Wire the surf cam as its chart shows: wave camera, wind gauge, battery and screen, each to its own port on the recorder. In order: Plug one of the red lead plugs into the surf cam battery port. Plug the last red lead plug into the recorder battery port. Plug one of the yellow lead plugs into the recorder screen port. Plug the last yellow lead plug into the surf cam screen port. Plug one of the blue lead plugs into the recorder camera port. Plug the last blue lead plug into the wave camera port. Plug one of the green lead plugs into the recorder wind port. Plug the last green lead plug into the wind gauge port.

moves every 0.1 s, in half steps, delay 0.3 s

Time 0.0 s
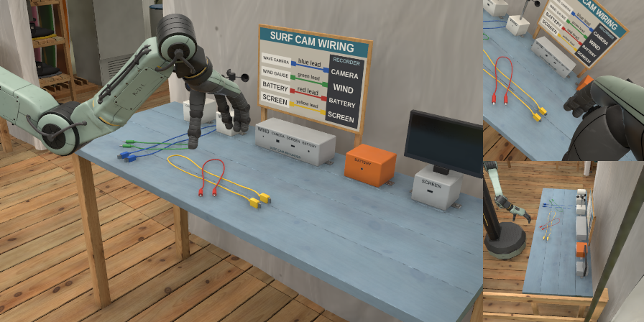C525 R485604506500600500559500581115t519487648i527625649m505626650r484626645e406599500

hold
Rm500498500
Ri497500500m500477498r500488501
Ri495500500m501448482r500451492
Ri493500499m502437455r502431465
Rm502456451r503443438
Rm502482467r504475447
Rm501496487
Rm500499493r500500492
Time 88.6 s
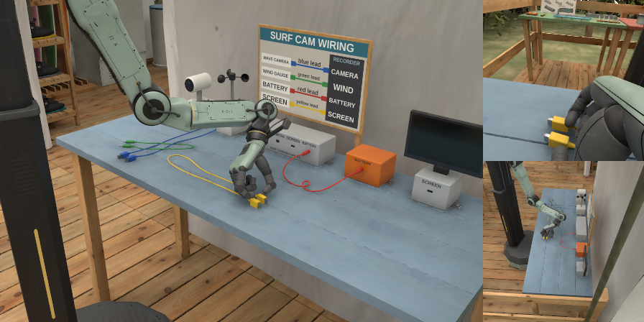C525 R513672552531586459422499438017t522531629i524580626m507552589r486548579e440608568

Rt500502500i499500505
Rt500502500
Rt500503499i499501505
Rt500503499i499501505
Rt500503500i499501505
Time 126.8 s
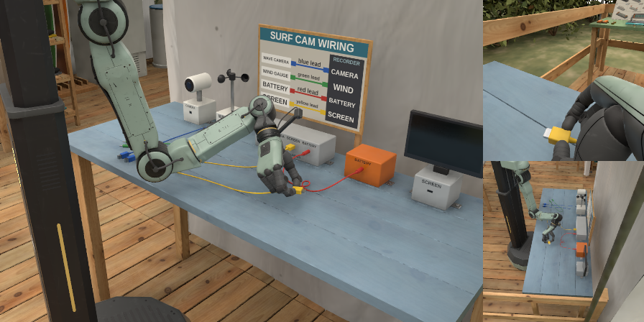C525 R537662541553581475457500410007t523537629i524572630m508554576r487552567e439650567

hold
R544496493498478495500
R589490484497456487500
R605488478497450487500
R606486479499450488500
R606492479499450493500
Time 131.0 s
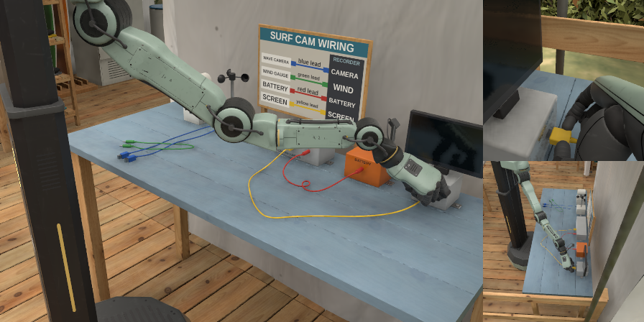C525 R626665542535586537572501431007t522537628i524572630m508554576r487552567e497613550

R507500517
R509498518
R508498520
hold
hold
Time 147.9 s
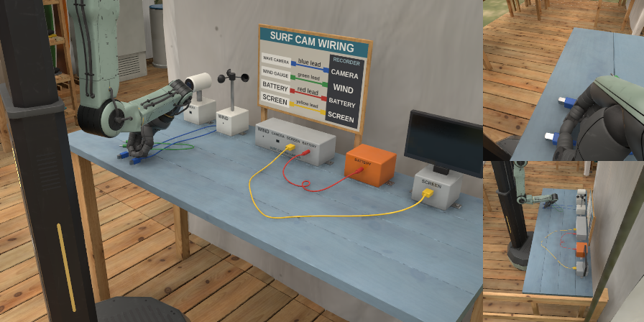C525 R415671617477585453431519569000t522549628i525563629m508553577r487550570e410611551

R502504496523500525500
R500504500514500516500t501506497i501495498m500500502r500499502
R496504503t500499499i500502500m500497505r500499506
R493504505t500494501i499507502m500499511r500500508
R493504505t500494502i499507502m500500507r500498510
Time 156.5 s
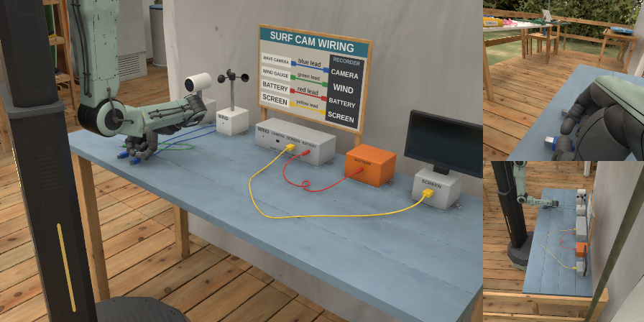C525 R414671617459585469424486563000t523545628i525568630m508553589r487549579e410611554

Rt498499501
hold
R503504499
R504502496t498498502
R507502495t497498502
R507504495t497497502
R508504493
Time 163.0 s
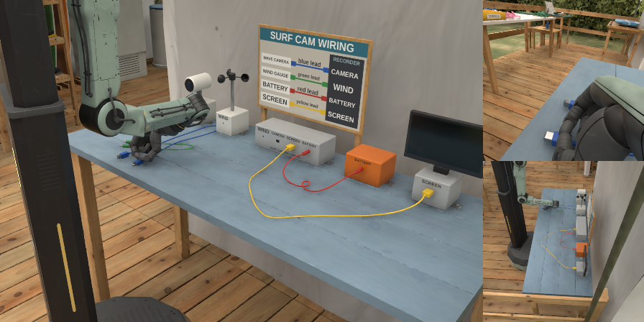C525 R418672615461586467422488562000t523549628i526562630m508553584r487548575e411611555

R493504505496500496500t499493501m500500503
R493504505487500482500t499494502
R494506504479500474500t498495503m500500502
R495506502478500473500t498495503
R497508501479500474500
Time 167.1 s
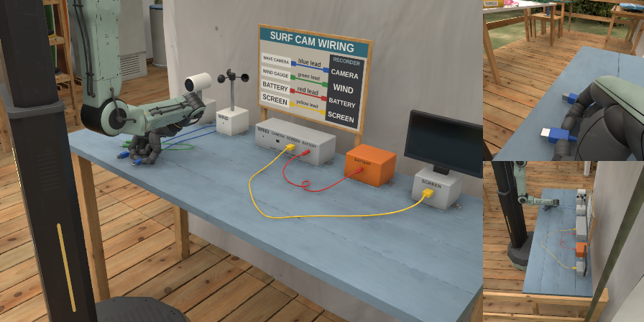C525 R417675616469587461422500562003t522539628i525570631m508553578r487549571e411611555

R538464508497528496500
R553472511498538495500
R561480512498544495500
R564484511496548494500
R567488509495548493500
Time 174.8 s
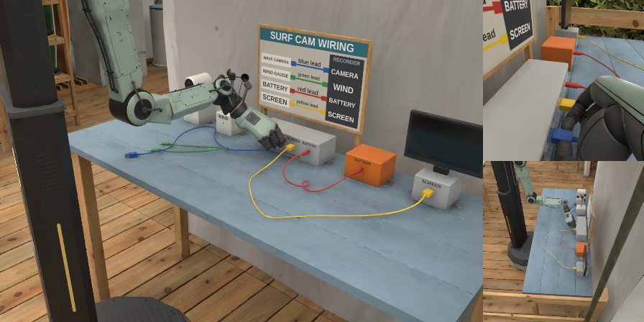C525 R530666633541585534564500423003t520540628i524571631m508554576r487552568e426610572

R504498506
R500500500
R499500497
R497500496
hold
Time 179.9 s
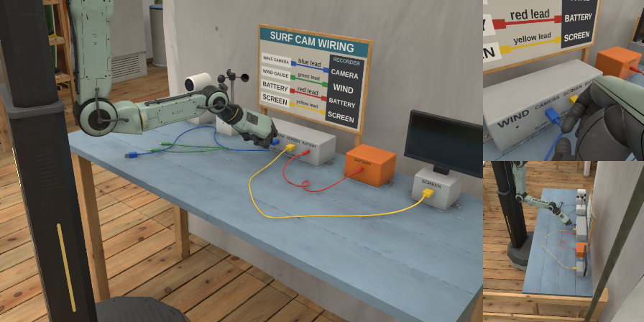C525 R515659626505584554600500491001t522542629i524571631m508552590r487549580e405611556

R493496505502456501500
R492498507501450503500
R487496505501444503500
R477492502502442501500
R459492493502444501500
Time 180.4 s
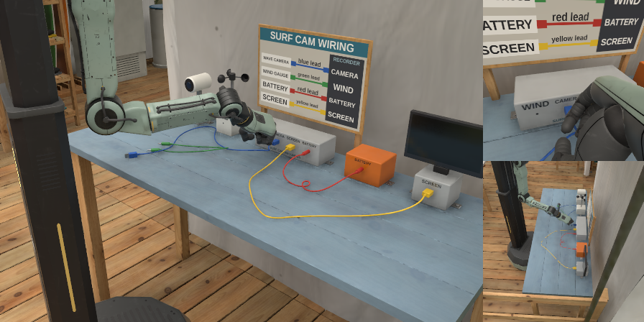C525 R512658627484583553595500530000t522542629i524571631m508552590r487549580e410611560

R435492479501446503500
R417490470502450505500
R408488465502456505500
R417490465500464504500
R437494473499472506500
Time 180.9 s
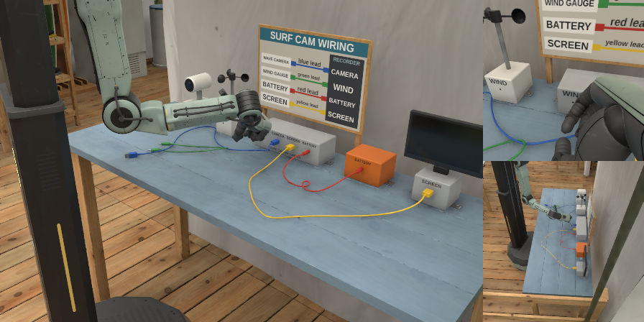C525 R499656624459583539568499574000t522542629i524571631m508552590r487549580e421611562

R462498486499482506500
hold
hold
hold
R483504503501492503500
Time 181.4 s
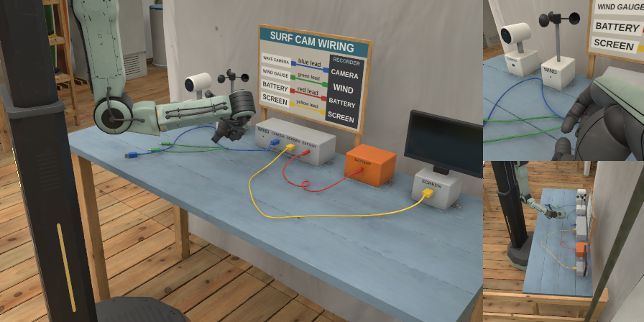C525 R482654617448581528547499588000t522542629i524571631m508552590r487549580e416611561

R464506509502484505500
R440512517504474511500
R419516524505464516500
R407518530505458521500
R402518532504456520500
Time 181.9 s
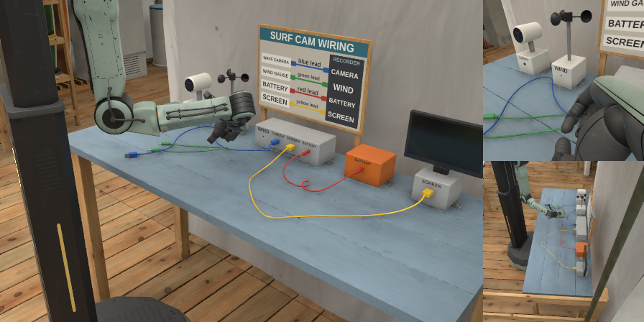C525 R477655618443579524539500592000t522542629i524571631m508552590r487549580e416611561

R398518530501456512500
R396516529501456503500
R399514528503458495500
R403514528504460488500
R409514526505464485500
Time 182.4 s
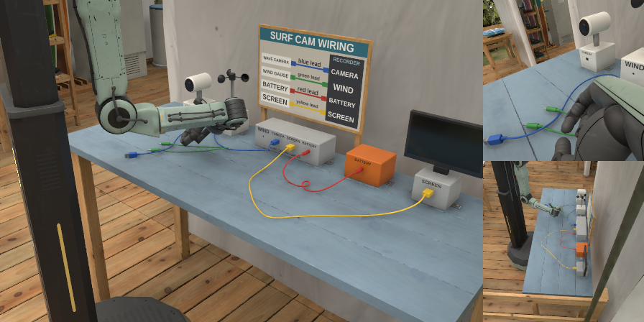C525 R449660625428570498498501600000t522542629i524571631m508552590r487549580e417611562

R412512523505466485500
R423510520506470487500
R443506516507478490500
R465504512505486494500
R485502504
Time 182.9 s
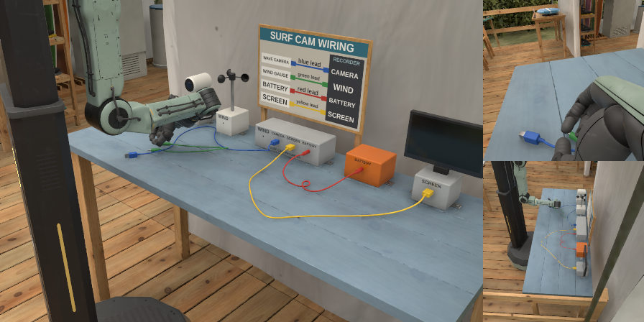C525 R424664631442578475462501592000t522542629i524571631m508552590r487549580e413611558

R497500501
hold
hold
R490504497496504494500
R481508493490510488500
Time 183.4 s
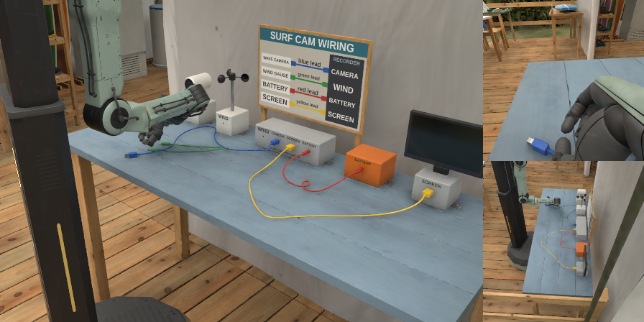C525 R418665633448581473454500589000t522542629i524571631m508552590r487549580e412611557

R470512489487514482500
R464514487484516479500
R470518488487516482500
R479522492490512488500
R488522496
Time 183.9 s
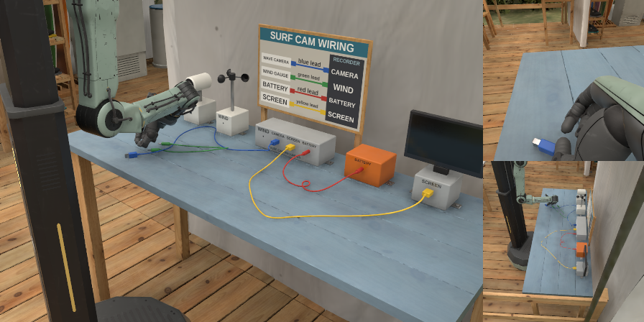C525 R413667631454584470462512592000t522542629i524571631m508552590r487549580e409611552

R497516501
R500508500
hold
R502504496
R502504492t499500501
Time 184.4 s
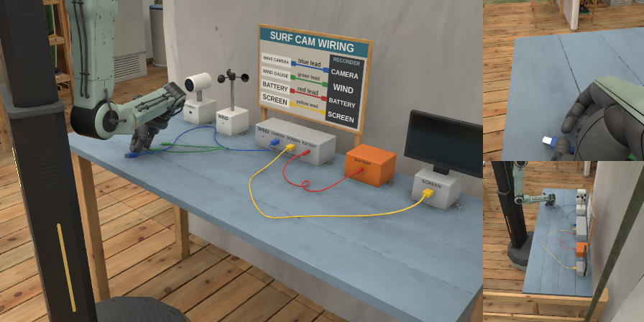C525 R409672630458585467469521593001t523542628i524571631m508552590r487549580e408610545

R502504492t498499501
R503504490
R503502490
R503502490t497497502
R501504494498500499500t497497503
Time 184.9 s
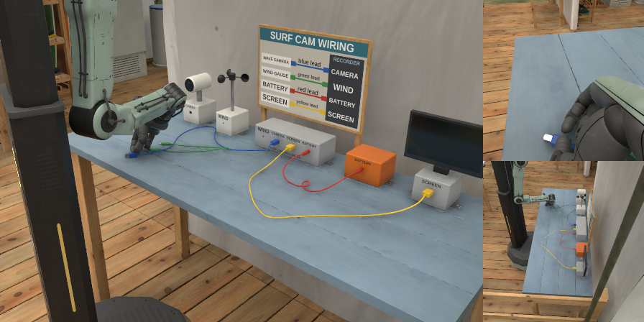C525 R410672629458585468469520593000t524544627i524571631m508552590r487549580e407610545

Rt497497503
R501504498500500500500t497497503
hold
Rt498497502
Rt498499502
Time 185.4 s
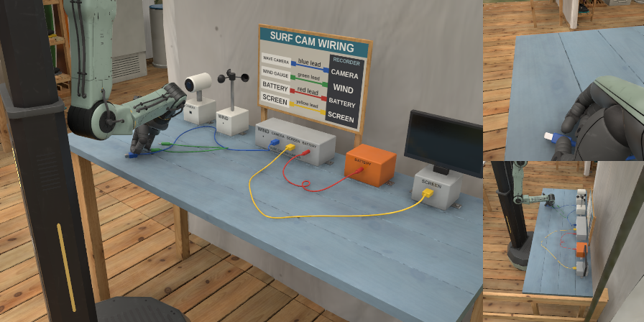C525 R410671627458585467470521593000t522543628i524571631m508552590r487549580e407610544

hold
Rt500502499
Rt501503498
Rt501504498
Rt501504498
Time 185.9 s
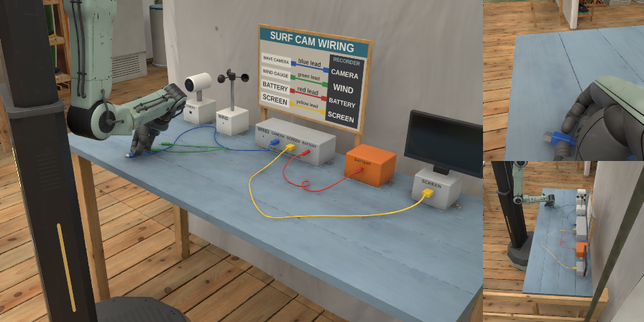C525 R410672627458585467470521593004t520539631i524571630m508552590r487549580e406610544

Rt501504498i500499500
Rt501504498
hold
Rt501504499
Rt500503499i500497499m500500499r500500499
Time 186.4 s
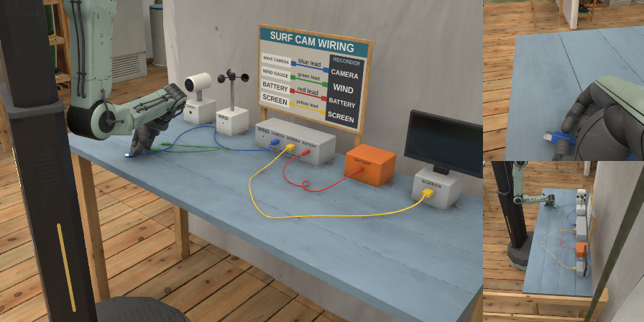C525 R410672627458585467470521593002t522541629i524572631m508552590r487549580e406609544

Ri500496498m500500497r500500497
Ri501496498m500500496r500500496
hold
Rt500503498i500499500m500500497r500500498
hold
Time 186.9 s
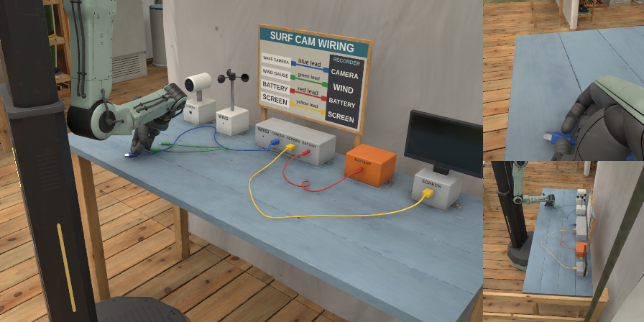C525 R410672627458585468470521593000t522542629i524570630m508552588r487549578e406609544

hold
R498502499500486500500t500503499r500501499
R497502496499472502500m500500499
R495504497499466502500t500503499i500499500
R496504498502466501500
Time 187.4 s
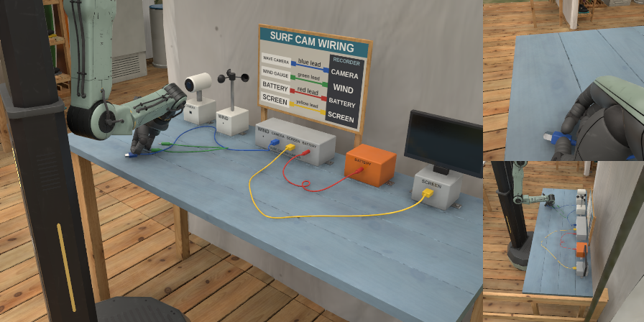C525 R410672627459585467468521593000t523542628i525569629m508552584r487549575e406609544

R498502495513478506500i500498500
R501500494523492516500
R503500490528498521500
R505500489529500519500t500503499
R508500493519500512500i500499500
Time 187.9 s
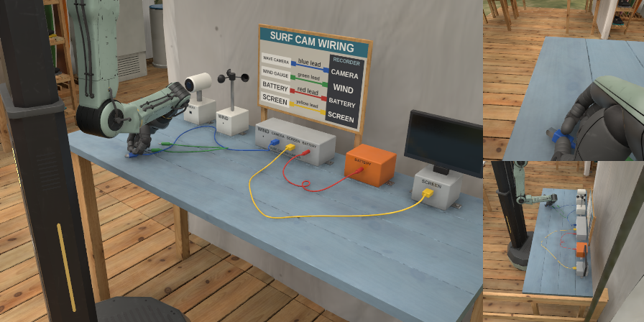C525 R410672626465586463446513583000t523542628i525568629m508552583r487550574e410611550

R509502496t500502500i500499500
R507502495t500503500i500498500r500500499
R505502494t500499502i500501502m499500506r500499505
R504504493496500498500t500500501i500500501
R501504494489500495500t500503499i500497499m500500501r500500501
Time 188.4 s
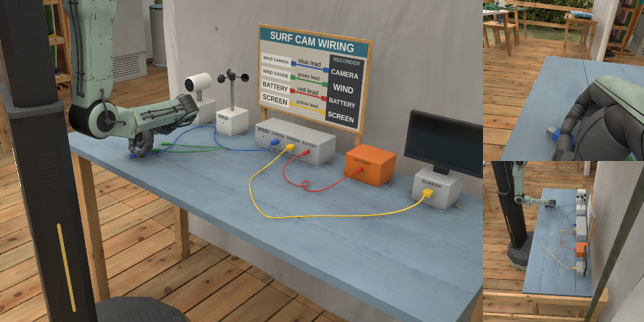C525 R411672625455587478445493583000t523546627i525566629m508552583r487550574e406610548

R498502499474500485500t499499500i499501500m500501502r500500501
R497502505465500476500i499503501
R497502505478500482500i499504502
R501502503492500494500t500499501i499505503r500500501
Ri499506504
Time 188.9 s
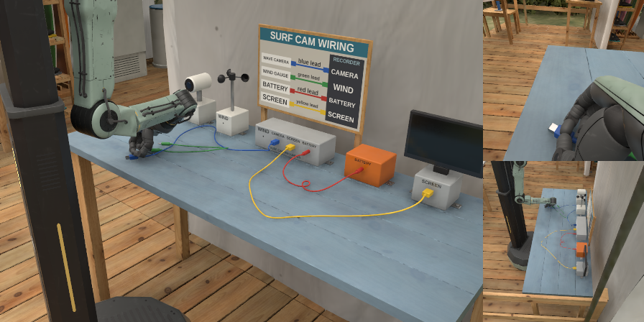C525 R412672623462586466445509583000t522547628i525565629m508552588r487549578e407610549

hold
Ri498506504
R497504501498502499500t500502500i499503503
R495504502493504496500t500505500i500498502
R493506505491506496500t500505500i500498502
R495506506502504501500t500501499i499502501
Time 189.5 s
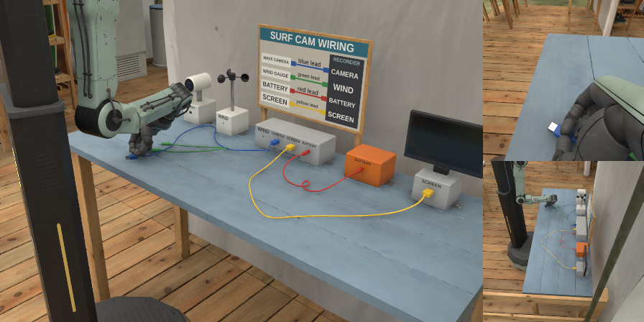C525 R412672623467585460446517582000t522545629i525566629m508553590r487549580e409611550

R496504504515500510500t501505497i500499500m500500498r500500499
R499506502527500518500t502510494i501496498m500499496r500500496
R501506498532500520500t502512493i501493497
R502504496534500521500m500500496r500500496
R501504498530500520500m500500497r500500497
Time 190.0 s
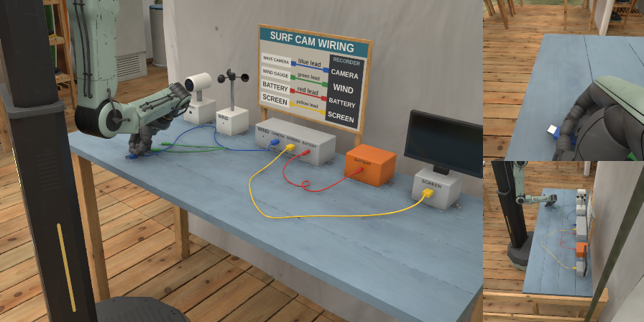C525 R411672625465586462448516584000t522546629i525563628m508553589r487549579e409610549

R499502502517500511500t501507496i501497498m500500499r500500499
R498500508t500500499i499503500m500500503r500500503
R497500510502500501500t500495501i499507502m500499504r500500506
R498500508498500499500t500494501i499507502m500500504
R497502505485500490500
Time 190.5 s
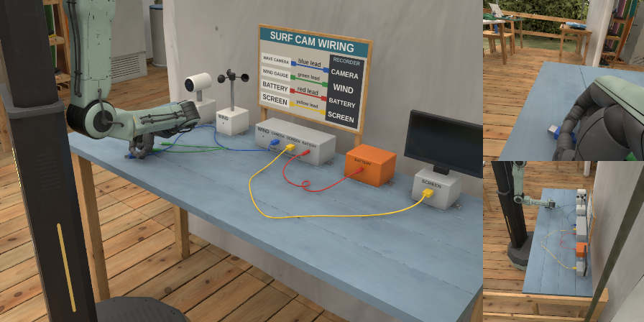C525 R411673625450585485448485584000t522549628i525562629m508552584r487549574e405610548

R497504505473500482500i499504502
R497504505471502481500i499504503
R498508504470502483500i499505503m500500501
R498510504470500483500i498505504
R497512501475500483500i498506505
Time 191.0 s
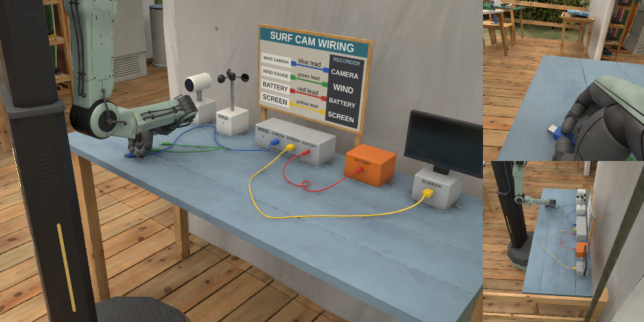C525 R410673627456587476447497585000t522543629i525568628m508552589r487549580e407610549

R499512497483500489500
Ri498507506
Ri497508507
Ri497509507
hold
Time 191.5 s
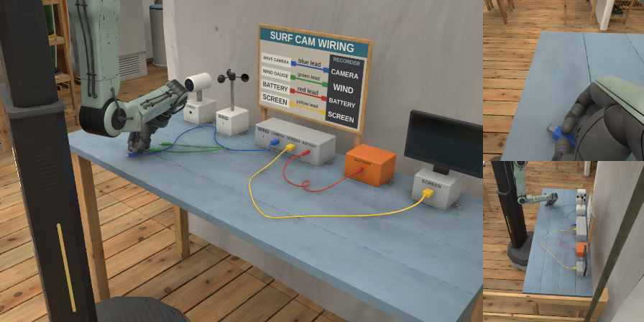C525 R410672628468585457449523583000t522543629i525567628m508552590r487549580e412611552

R503508495497502501500i497510507
R503502495i497510508
R503504495500502500500i497510507
R502506492502502501500i497510506
R503508490501506503500
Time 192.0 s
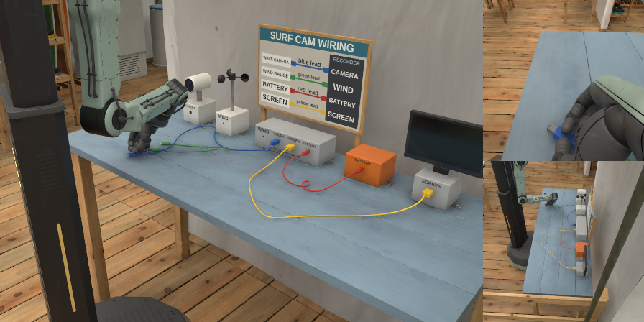C525 R410672628468584457449523583000t522542629i525568629m508552590r487549580e412611552

R504510488501510503500i498508504
hold
R501508494i498506503
R500504496498502499500
Ri499504502
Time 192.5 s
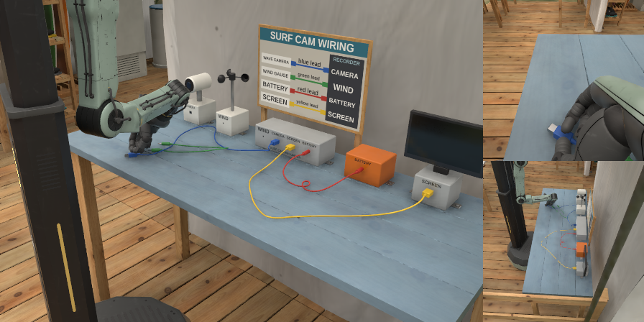C525 R411671627465585461453520586001t522542629i524572632m508552590r487549580e410611549

R499504497
Ri499502501
Ri499501501
Ri499500500
hold
R500508500493500496500i500499500
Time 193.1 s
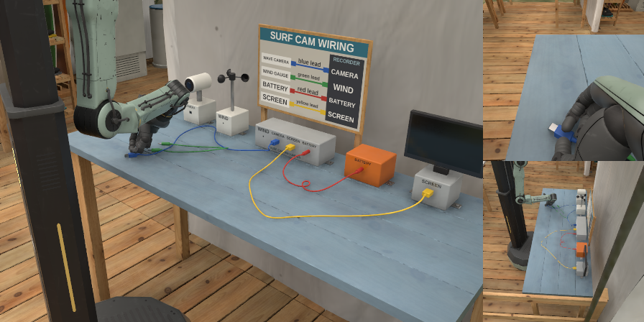C525 R411670626464585461454520586002t522542629i523574633m508552590r487549580e409610548

R499510502486500493500i500499500
R499510502480500490500i499500500
R500510500480500490500t500501500i500499500
R500510500487500494500t500500499
R500508500t500503498i500498500m500500498r500500498
